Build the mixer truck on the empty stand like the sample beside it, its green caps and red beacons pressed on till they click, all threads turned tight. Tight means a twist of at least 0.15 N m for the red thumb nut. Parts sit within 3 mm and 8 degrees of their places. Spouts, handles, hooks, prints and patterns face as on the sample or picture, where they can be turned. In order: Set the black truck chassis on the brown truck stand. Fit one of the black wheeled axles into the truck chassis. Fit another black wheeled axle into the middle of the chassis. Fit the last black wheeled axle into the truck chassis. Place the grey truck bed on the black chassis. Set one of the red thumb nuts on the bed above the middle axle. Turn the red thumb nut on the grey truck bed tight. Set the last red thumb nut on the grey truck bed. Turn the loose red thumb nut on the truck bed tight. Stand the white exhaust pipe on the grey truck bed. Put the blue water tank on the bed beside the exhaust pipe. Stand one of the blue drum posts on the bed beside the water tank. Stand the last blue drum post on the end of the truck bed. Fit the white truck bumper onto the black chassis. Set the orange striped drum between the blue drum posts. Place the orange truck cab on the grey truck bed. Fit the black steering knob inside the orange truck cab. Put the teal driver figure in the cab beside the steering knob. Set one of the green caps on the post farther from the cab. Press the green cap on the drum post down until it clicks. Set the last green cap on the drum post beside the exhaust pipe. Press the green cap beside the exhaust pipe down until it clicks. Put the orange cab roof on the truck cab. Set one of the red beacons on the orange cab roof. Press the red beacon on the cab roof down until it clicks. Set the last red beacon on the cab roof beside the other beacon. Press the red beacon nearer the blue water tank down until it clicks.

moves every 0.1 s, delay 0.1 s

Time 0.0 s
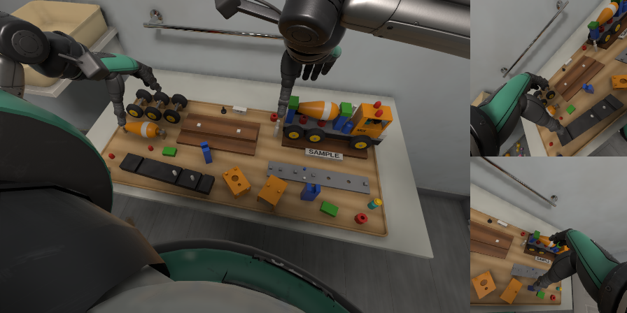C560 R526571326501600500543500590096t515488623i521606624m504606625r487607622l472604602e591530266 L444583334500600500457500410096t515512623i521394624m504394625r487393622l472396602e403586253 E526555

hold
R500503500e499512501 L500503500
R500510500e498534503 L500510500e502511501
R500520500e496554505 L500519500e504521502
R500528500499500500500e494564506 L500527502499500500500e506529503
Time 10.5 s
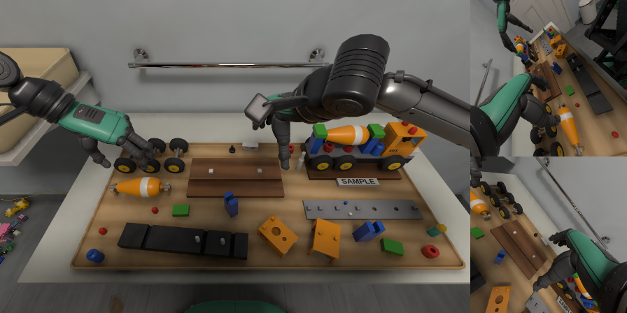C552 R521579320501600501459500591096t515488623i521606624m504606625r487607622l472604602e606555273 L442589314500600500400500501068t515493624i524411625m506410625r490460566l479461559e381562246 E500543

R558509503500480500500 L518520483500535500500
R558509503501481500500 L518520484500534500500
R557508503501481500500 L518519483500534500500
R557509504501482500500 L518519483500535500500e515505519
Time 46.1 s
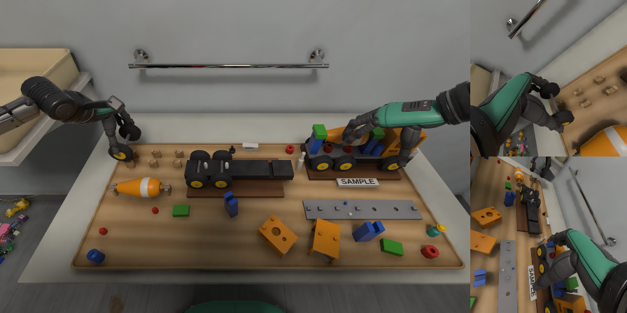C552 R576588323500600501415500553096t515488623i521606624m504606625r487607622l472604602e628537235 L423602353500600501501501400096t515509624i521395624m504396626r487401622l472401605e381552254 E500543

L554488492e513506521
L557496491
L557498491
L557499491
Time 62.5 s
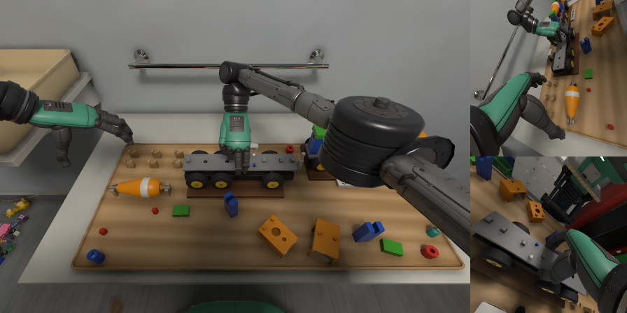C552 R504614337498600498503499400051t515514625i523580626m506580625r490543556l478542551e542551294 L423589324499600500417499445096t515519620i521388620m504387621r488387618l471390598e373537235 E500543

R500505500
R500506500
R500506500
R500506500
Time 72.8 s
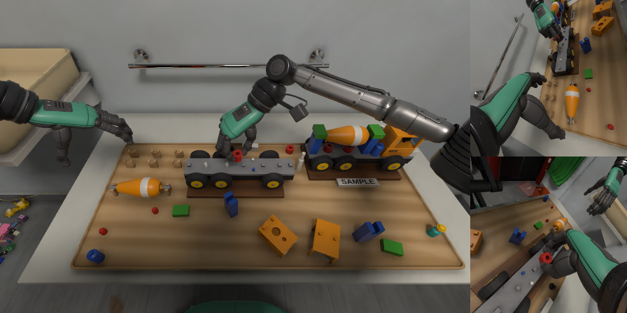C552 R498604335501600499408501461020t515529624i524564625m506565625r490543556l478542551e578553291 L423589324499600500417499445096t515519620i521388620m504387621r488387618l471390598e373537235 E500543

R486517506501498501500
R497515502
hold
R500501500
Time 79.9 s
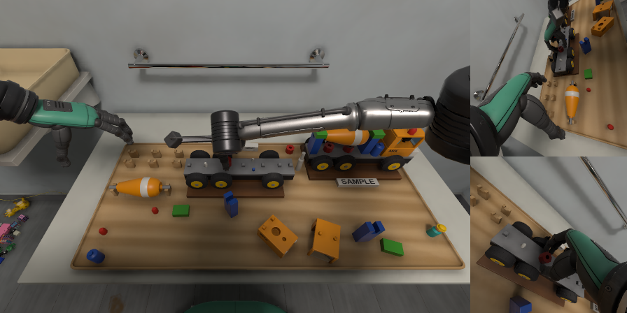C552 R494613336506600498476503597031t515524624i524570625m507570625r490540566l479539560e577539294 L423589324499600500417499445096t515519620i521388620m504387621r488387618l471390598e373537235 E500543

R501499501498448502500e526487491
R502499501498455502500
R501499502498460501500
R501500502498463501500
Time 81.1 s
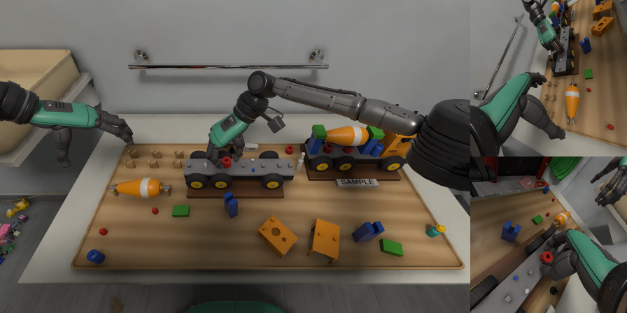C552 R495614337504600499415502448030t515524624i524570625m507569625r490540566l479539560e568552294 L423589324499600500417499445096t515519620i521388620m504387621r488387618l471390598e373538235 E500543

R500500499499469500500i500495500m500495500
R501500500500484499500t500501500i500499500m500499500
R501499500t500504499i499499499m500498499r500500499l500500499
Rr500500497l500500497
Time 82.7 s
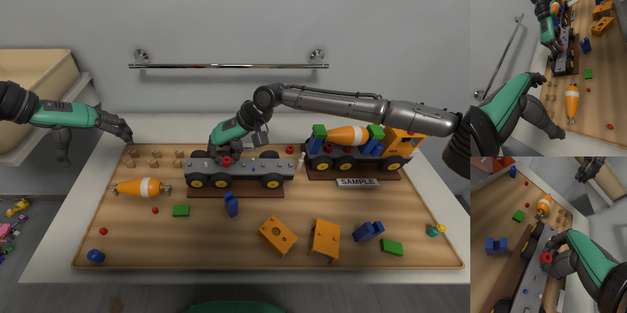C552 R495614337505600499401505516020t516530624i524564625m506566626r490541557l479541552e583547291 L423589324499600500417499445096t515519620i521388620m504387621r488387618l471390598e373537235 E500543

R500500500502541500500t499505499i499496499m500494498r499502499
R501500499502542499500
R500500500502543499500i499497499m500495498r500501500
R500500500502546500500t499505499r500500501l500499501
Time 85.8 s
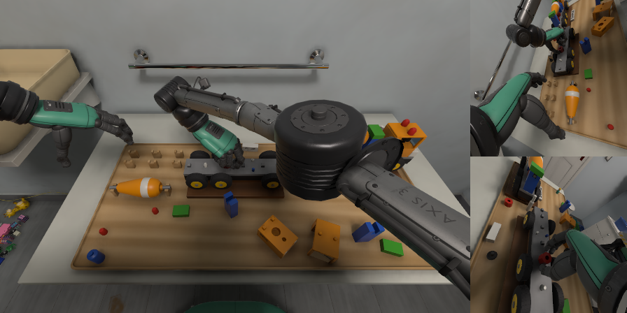C552 R494614337504600498593496462032t515524624i523570625m506571626r490541564l479539558e524549289 L423589324499600500417499445096t515519620i521388620m504387621r488387618l471390598e373537235 E500543

R500500500499486500500r500499501
R500500500499472500500
R500500500498457501500e538500514
R501499500498447501500e546504514
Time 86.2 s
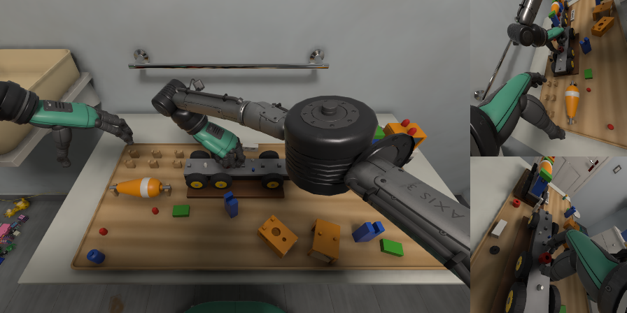C552 R494614337504600498598495480032t515524624i523570625m506571626r490540566l479539559e529548291 L423589324499600500417499445096t515519620i521388620m504387621r488387618l471390598e373537235 E500543

R500498500498443501500
R499498500498442501500
R499498499497442501500
R499499499497442500500
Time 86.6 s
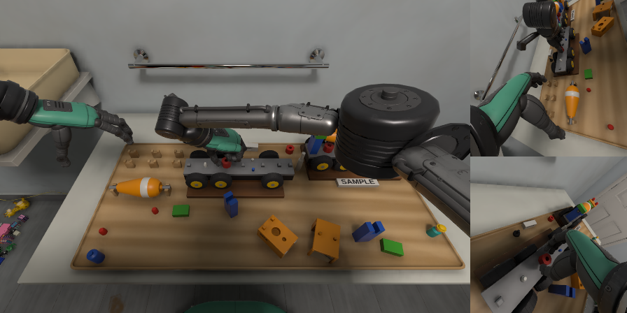C552 R494614337504600498585497553032t515524624i523570625m506571626r490540566l479539559e548547296 L423589324499600500417499445096t515519620i521388620m504387621r488387618l471390598e373537235 E500543

R500499499498443501500e548483500
R501500499498443501500
R501499499498442501500e548484493
R501499500497442501500
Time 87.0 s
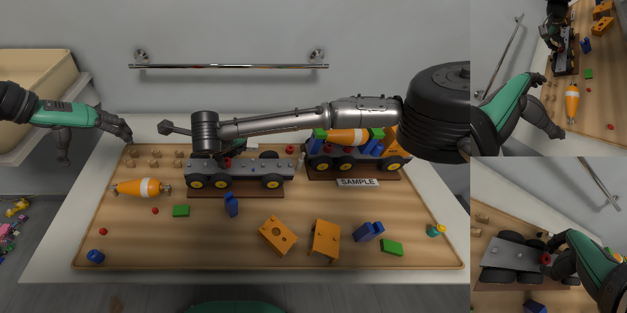C552 R494614337505600498521501598032t515524624i523570625m506571626r490540566l479539559e567541297 L423589324499600500417499445096t515519620i521388620m504387621r488387618l471390598e373537235 E500543

R501499500497443501500e537488490
R501500500497446501500
R500499501498453502500
R500499502499460502500e507492497
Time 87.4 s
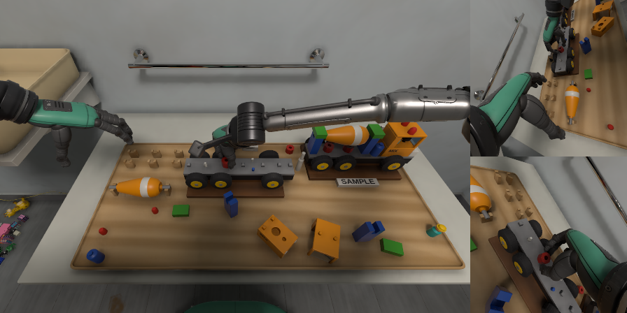C552 R495614336506600498438505578032t515524624i523570625m506571626r490540566l479539559e583535292 L423589324499600500417499445096t515519620i521388620m504387621r488387618l471390598e373537235 E500543

R500500502499464502500
R501500502499465501500
R500501502498465500500
R500501501498464500500e496535499
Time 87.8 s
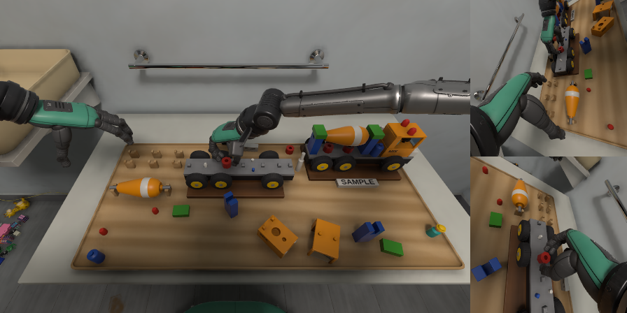C552 R495614337505600499407505538032t515524624i523570625m506571626r490540566l479539559e584537292 L423589324499600500417499445096t515519620i521388620m504387621r488387618l471390598e373538235 E500543

R500501499498459501500e488543500
R501502499498452501500
R499501499498451501500t500505500i501496500m500494499
R498500499498458501500
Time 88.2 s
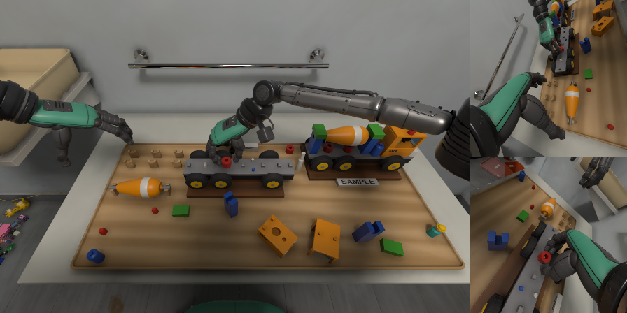C552 R495614337504600499402504479031t515524624i523570625m506571626r490540566l479539559e575550293 L423589324499600500417499445096t515519620i521388620m504387621r488387618l471390598e373537235 E500543

R499500499499472500500i500496500m500494499
R501500500500487500500t500501500i500499500m500499500
R501500500t500505498i499497499m500498499r500500499l500501499
Rt501509498i499495499m500497499r500500497l501500497
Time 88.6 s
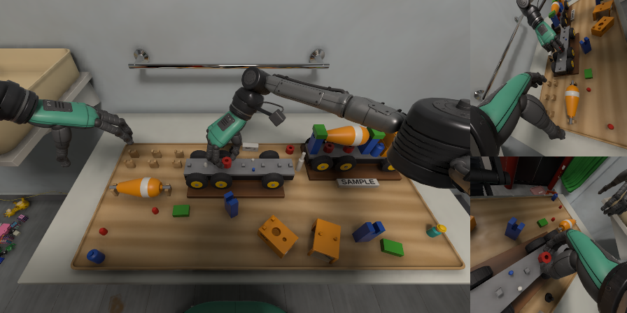C552 R494614337503600499415502448023t515528624i524567625m506565625r490540566l479539559e568551295 L423589324499600500417499445096t515519620i521388620m504387621r488387618l471390598e373537235 E500543

Rt501510497m500496498
R500499500500502499500t501510498i499494499m500495499r500500497l501501497
R500499500501512499500i499493498r500500497l501501497
R500500500502526499500e528495495
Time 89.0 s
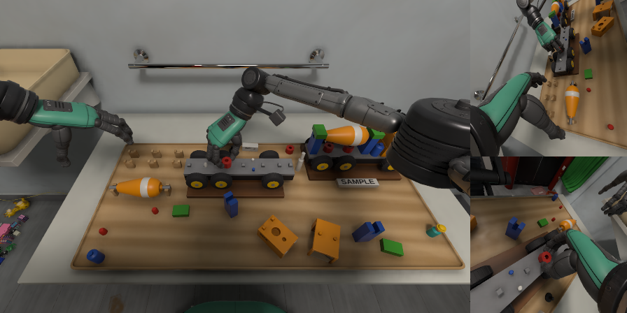C552 R494614337504600499414503450020t515530624i523566625m506564625r490540562l479540556e569551294 L423589324499600500417499445096t515519620i521388620m504387621r488387618l471390598e373537235 E500543

R501500500502539500500t501511497i499493498m500495498r500500497l500500498
R501499500502547500500t501508498i500495499m500497499r500500497l500500498e538485491
R501499500502548500500t502509498m500496499l500500498
R500499500502544500500t502510498i499494499r500501498l500501498
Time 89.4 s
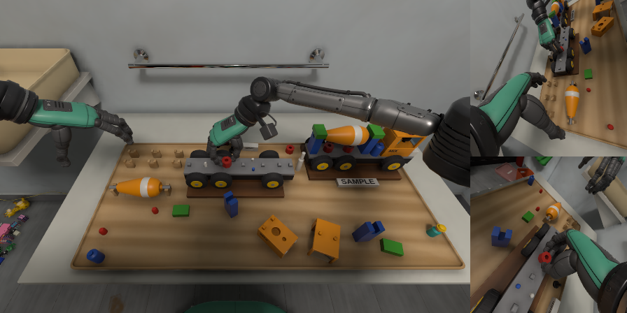C552 R494614337505600499400505494019t514530624i524566625m506563625r490540559l479540553e580548292 L423589324499600500417499445096t515519620i521388620m504387621r488387618l471390598e373537235 E500543

R499499499502540500500t502511497
R499499499501539500500m499496498r500501499
R499499499501540500500t503511497r499501499l500501499e501497500
R499500499501542500500t503509498i499495499
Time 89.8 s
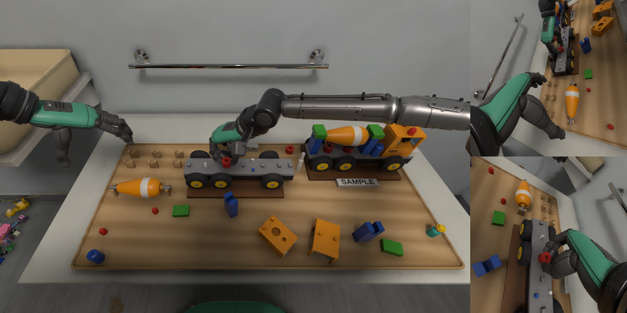C552 R494614337505600499414505550019t514530624i524565625m506563625r491541557l479541552e586541291 L423589324499600500417499445096t515519620i521388620m504387621r488387618l471390598e373537235 E500543

R498500499502548499500m500497499r499501499
R498500499502554499500t503510497i499494498r500501499e476511508
R498500499503558499500r500502499
R498500500503558499500e456513511
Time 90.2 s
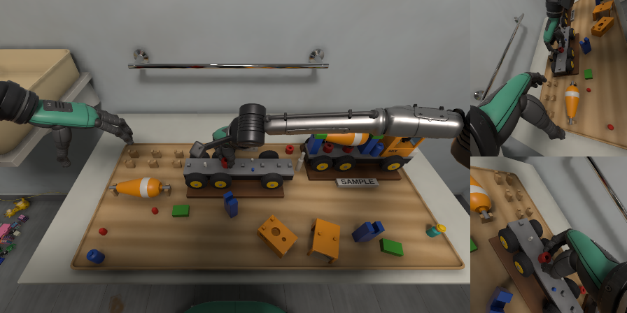C552 R494614337504600498471503596019t513530624i524565625m506563625r490542556l478542551e578545293 L423589324499600500417499445096t515519620i521388620m504387621r488387618l471390598e373537235 E500543

R498500500502559498500t505511498m500496499
R498500500502559498500t505512497e446515506
R498500500502559498500m500496498
R499500500502559498500
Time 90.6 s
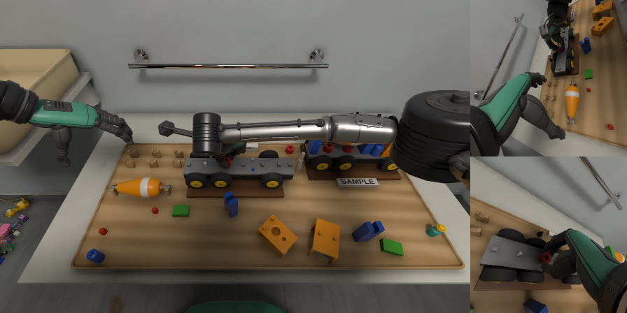C552 R494614337504600498540500592019t513530624i523565625m506563625r490543556l478542551e564550296 L423589324499600500417499445096t515519620i521388620m504387621r488387618l471390598e373537235 E500543

R499500499501559499500e447511495
R500501499501559499500t504509498i500496499m500497499e448500494
R500500499501559499500t501502500i500498500m500499500e448488493
R501500499501558499500t500499500i499500500m500500501e450484491
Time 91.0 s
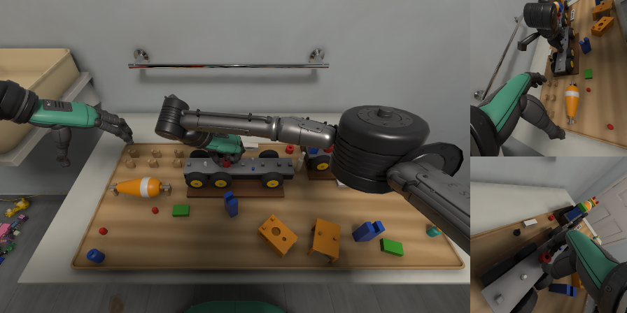C552 R494614337503600499597497525019t513530624i524566625m506564625r490543556l478542551e539552293 L423589324499600500417499445096t515519620i521388620m504387621r488387618l471390598e373537235 E500543

R501499500501549499500t500498500i499501500m500501500e457487489
R501499499501537499500t501498500i500502500m500502500
R501499499500521500500t501498500i500503500m500502499
Rt501497500i500504500m500504500
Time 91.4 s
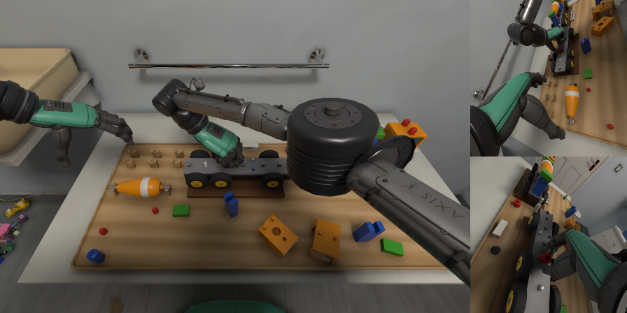C552 R494614337504600499594496465025t512526624i523567625m506566625r490543556l478542551e526549289 L423589324499600500417499445096t515519620i521388620m504387621r488387618l471390598e373537235 E500543

Ri500501500m500503500
hold
Rt501499500i501500500m500501500r500498502l500499502
Ri500501500m500501500r500499504l500499503
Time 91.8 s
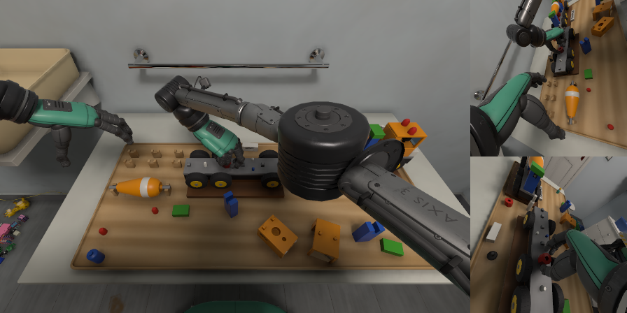C552 R494614337503600498593496462030t513524624i523569625m506569625r490543556l478542551e525550289 L423589324499600500417499445096t515519620i521388620m504387621r488387618l471390598e373537235 E500543

Rt502499500r500498507l501497504
R499500499i500501500l501499505
Rm500501500r500500504
Rr500500502l500500503
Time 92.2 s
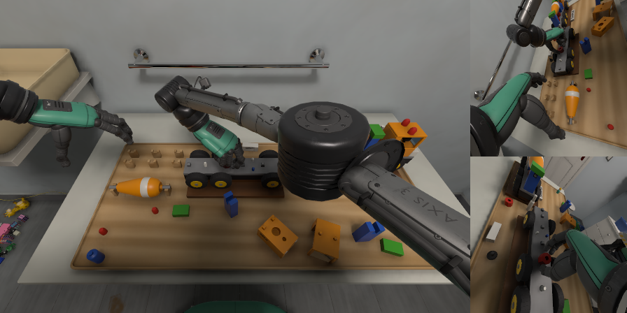C552 R494614337503600498593496462031t515523624i523570625m506570625r490541562l479539555e525550289 L423589324499600500417499445096t515519620i521388620m504387621r488387618l471390598e373537235 E500543

Rr500500502
Rl500500502
Rr500500502
R500500499500493500500r500499501e506496504
R500500499499481500500
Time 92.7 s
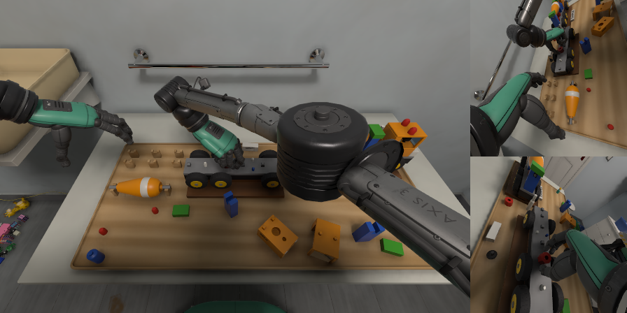C552 R494615337503600498594496465032t515523624i524570625m506570625r490541566l478539559e526549289 L423589324499600500417499445096t515519620i521388620m504387621r488387618l471390598e373537235 E500543

R500500500499465500500e530497512
R500500501498452500500e540501513
R500499500498445501500e544503513
R499498500498442501500
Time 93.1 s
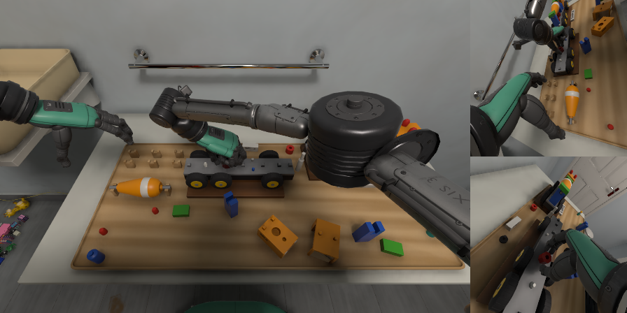C552 R494615337504600498597496524032t515523624i524570625m506570625r490540566l478540559e540549294 L423589324499600500417499445096t515519620i521388620m504387621r488387618l471390598e373537235 E500543

R498497500498442501500e546484509
R499498499497442500500
R500499499497442500500
R500500499497441501500
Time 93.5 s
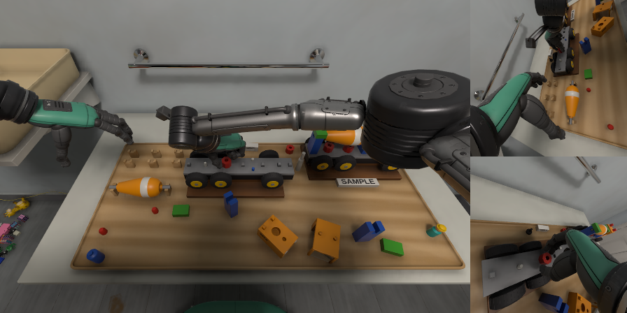C552 R494614337505600498549499587032t515523624i524570625m506570625r490540566l478540559e559543297 L423589324499600500417499445096t515519620i521388620m504387621r488387618l471390598e373537235 E500543

R500499499498441501500
R500499499498442501500e548487491
R501500499498443501500
R501500500497445502500
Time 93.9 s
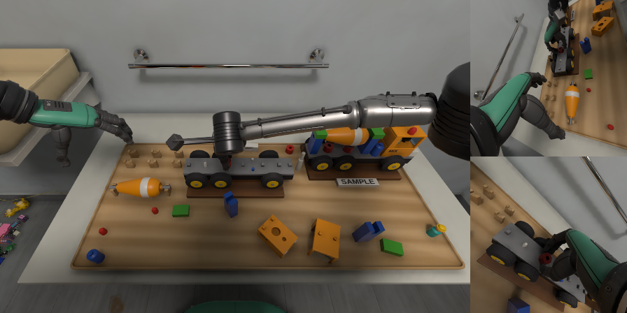C552 R494614337506600499480502598032t515523624i524570625m506571625r490540566l478540559e573539296 L423589324499600500417499445096t515519620i521388620m504387621r488387618l471390598e373538235 E500543

R501500500497449502500e522489493
R501499502498456502500
R501499502499462501500
R501500502499466501500
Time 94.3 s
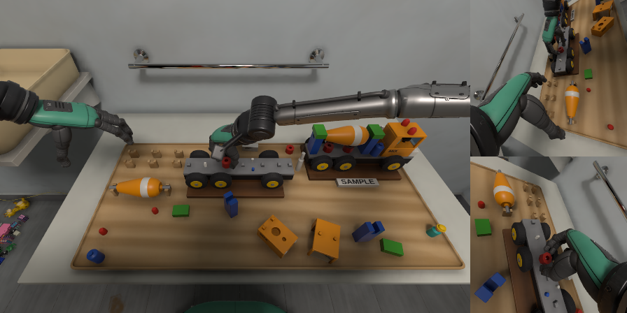C552 R494614336505600499419505559032t515523624i524570625m506571625r490540566l478540559e584534292 L423589324499600500417499445096t515519620i521388620m504387621r488387618l471390598e373537235 E500543

R500500502499466501500
R500501501498465501500e498529499
R500501500498463500500t500501500i500498500m500498500e494540498
R501501499498465500500t500504500i500495500m500495500
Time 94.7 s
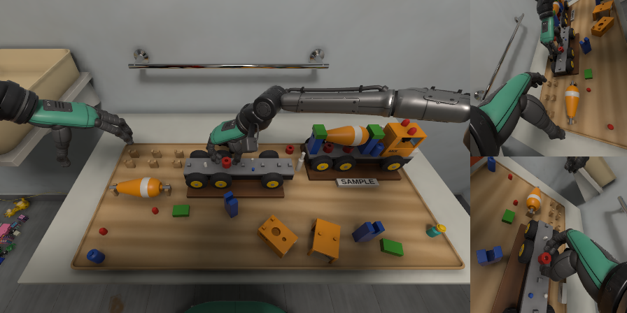C552 R494614337505600499401505514032t515523624i524570625m506570625r490540566l478540559e583544292 L423589324499600500417499445096t515519620i521388620m504387621r488387618l471390598e373537235 E500543

R500501499499468501500
R499500499500478501500t500504500i500496500m500495500
R500500499500489500500t500503500i500499500
Ri500498499m500498499
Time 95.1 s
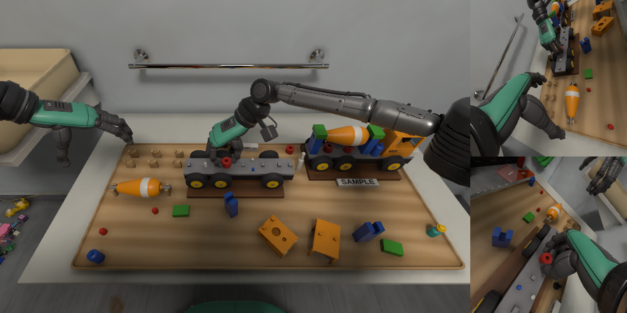C552 R494614336504600499402504482023t515527624i524565626m506565626r490540566l478540559e578549293 L423589324499600500417499445096t515519620i521388620m504387621r488387618l471390598e373537235 E500543

R500500500500500500500t500506498i499496499m500497498r500501498l500500499
R500500500t501509498i499495499m500495498r500500497l501500497
Rt500507498i499497499m500496498
R500499500500504500500i500497499m500496499r500500497
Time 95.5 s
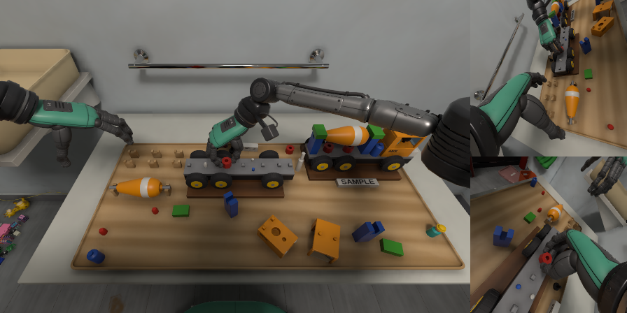C552 R494615336504600499402504482021t515528624i524564625m506564625r490540564l479540557e578549293 L423589324499600500417499445096t515519620i521388620m504387621r488387618l471390598e373537235 E500543

R500499500501516500500r500500497l500500498
R500499501501528499500l500500498
R501499501502535499500r500500497l500501498
R501499501502538500500
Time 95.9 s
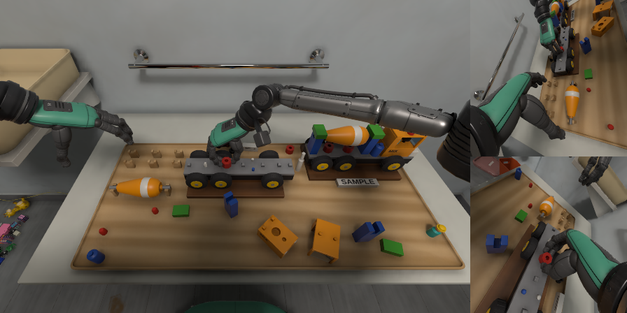C552 R494615337505600499401505514021t515529624i524564625m506564625r490540560l479540554e583546291 L423589324499600500417499445096t515519620i521388620m504387621r488387618l471390598e373537235 E500543

R500499499502540500500t501507499i499496500r500501497l500501498
R499499499501540500500t501508498i499495499m500496498l500501498
R499499499501540500500t502510498m500495498r500501498
R499500499501544500500l500501498
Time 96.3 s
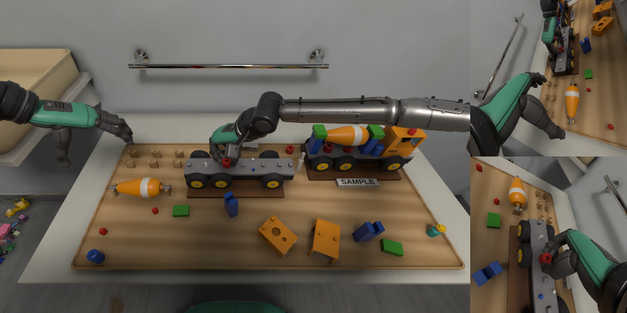C552 R494615336505600498423505564020t514529624i524564625m506564625r490541557l478541552e585541291 L423589324499600500417499445096t515519620i521388620m504387621r488387618l471390598e373537235 E500543

R499500500502551499500r500501499
R499500500502556499500e472513509
R498499500503559499500
R498500501503559499500r499501499e454513510
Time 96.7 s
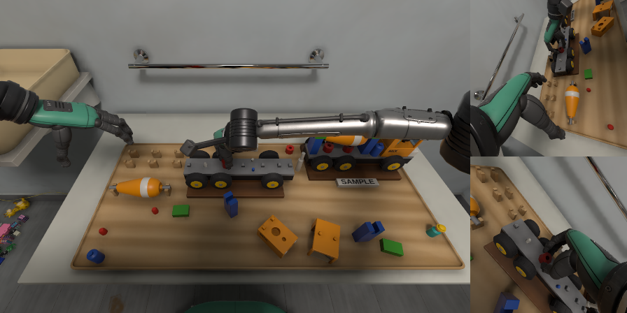C552 R494615337504600498486502599020t515529624i524564625m506564625r490542557l478542551e576546294 L423589324499600500417499445096t515519620i521388620m504387621r488387618l471390598e373537235 E500543

R499500500502560498500
R499500500502560498500
R500500499502560498500e446517500
R500500499502559499500
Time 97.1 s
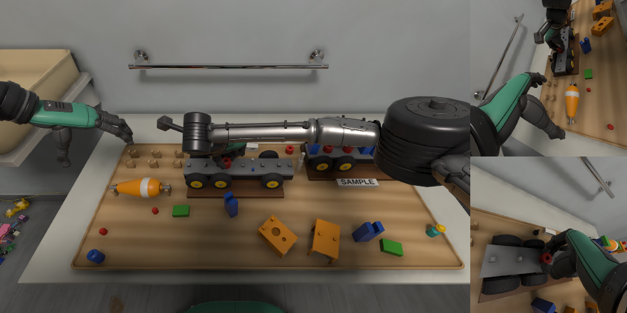C552 R494615337504600499555499584020t514529624i524564625m506564625r490542556l478542551e562551296 L423589324499600500417499445096t515519620i521388620m504387621r488387618l471390598e373538235 E500543

R500500499501559499500e448511493
R500500498501559499500t502506499i499497499m500497499e447497493
R501500498501559498500t500501500i500499500m500499500e447484493
R501500498502555499500t500499500i500501500m500501500e453482492
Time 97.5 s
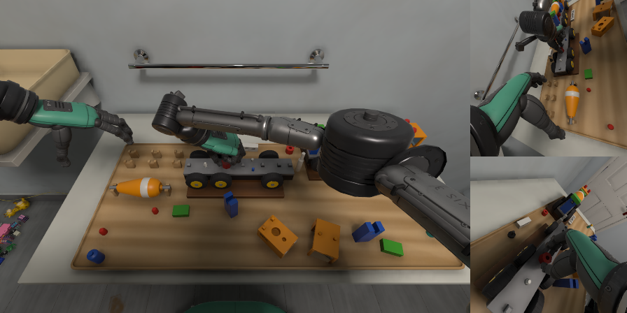C552 R494615337504600498600497508021t514529624i524564625m506564625r490542556l478542551e537552293 L423589324499600500417499445096t515519620i521388620m504387621r488387618l471390598e373538235 E500543

R501499499502545499500t500498500i500502500m500502500
R500499499501530500500t500498500i500502500m500503500e471495489
R501500499500514500500t500497500i500503500m500503500
Rt500497500i500503500m500503500
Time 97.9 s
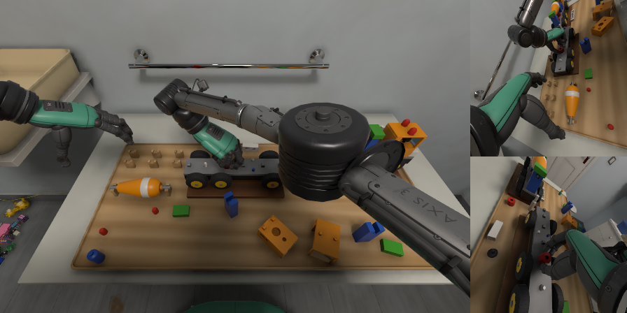C552 R494615337504600498593496463025t514526624i524566625m506567625r490542556l478542551e526550289 L423589324499600500417499445096t515519620i521388620m504387621r488387618l471390598e373538235 E500543

hold
Rt501499500i500502500m500502500r500499502l500499502
R500500499500499500500r500499504l500499503
R499500500499489500500r501497505l501498506
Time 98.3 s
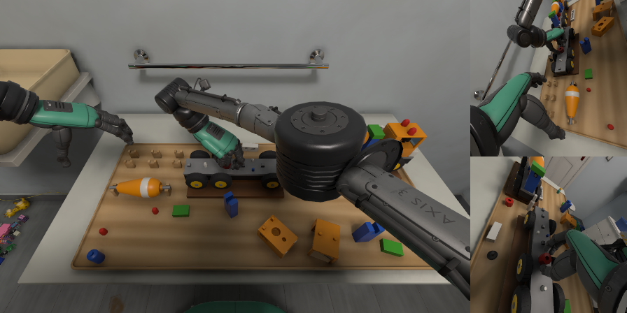C552 R494615337504600498593496463031t514524624i524570625m506570625r490541558l478541552e525549289 L423589324499600500417499445096t515519620i521388620m504387621r488387618l471390598e373537235 E500543

R499500500499475500500i499501500r500499506l500499504
R500500500498460501500e535499514
R500499500498450501500r500501503l500500502e544501514
R500498500498445501500r500500502
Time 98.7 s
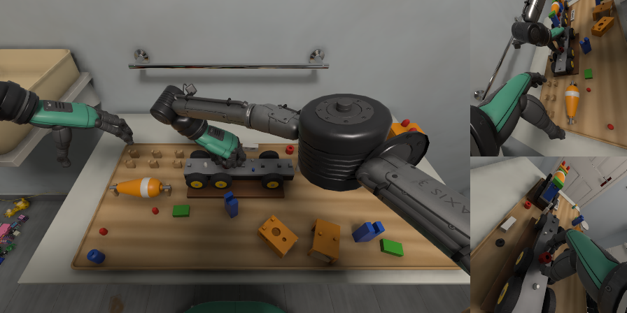C552 R494615337504600498599496511031t514524624i523570625m506570625r490540564l478540557e537549294 L423589324499600500417499445096t515519620i521388620m504387621r488387618l471390598e373537235 E500543

R499498500498443501500r500500502
R499498499498443500500t501500500r500500502l501500501
R499499499498443500500e547490504
R500499499497443501500l500500501
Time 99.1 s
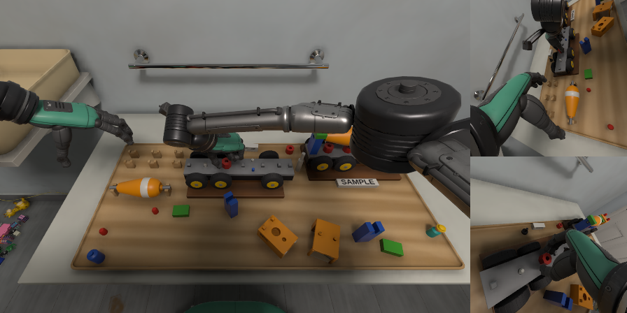C552 R494615337505600499569498572032t515524624i523570625m506570625r490540566l478540558e551546297 L423589324499600500417499445096t515519620i521388620m504387621r488387618l471390598e373538235 E500543

R500499499497443501500l500499501
R500499499498443501500e547485495
R500500499498444501500
R501500500497444501500e540487490
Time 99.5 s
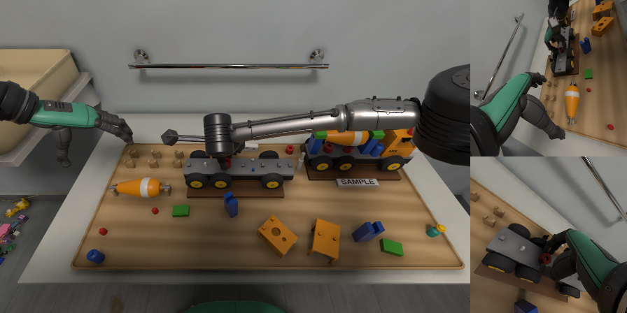C552 R494614337505600499487502599032t515524624i523570625m506570625r490540566l478539559e574540295 L423589324499600500417499445096t515519620i521388620m504387621r488387618l471390598e373537235 E500543

R501500500497444501500
R501499501498450502500e521487493
R501500501498458502500
R500500502498463502500
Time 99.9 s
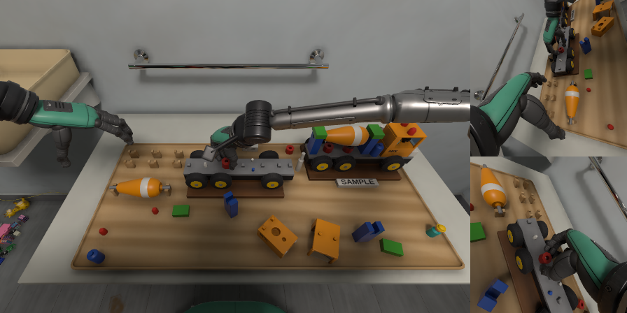C552 R494615336506600499431505572032t515524624i523570625m506570625r490540566l478539559e582536293 L423589324499600500417499445096t515519620i521388620m504387621r488387618l471390598e373537235 E500543

R500500502499465501500
R500500502499465501500
R500500501499465501500e498527499
R500500500498466501500t500505500i500495500m500495500
